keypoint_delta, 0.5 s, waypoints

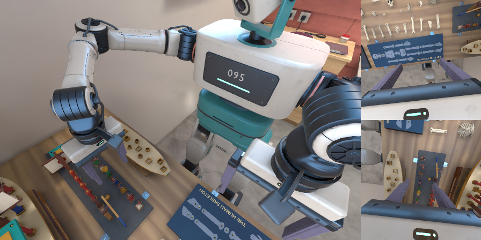R -195 477 248, 0 100 0, -64 0 -77, 79. L 163 378 112, 0 100 0, -78 0 63, 128. Base. Camera 644, 2 72 69, 100 -3 0

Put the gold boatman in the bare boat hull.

R503628497467499463532499540 B500500500
